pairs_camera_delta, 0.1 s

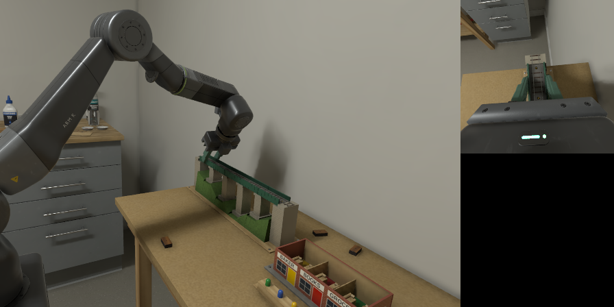R -66 15 1072, -39 59 71, 84 -8 53, 37. Base. Camera 419, 6 -96 -26

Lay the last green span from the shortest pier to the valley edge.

position x=+0 y=+2 z=+1 rotation rx=-0.4 ry=+0.0 rz=-0.1 grip=+31 | base forward=+0 left=+0 turn_left=+0.0
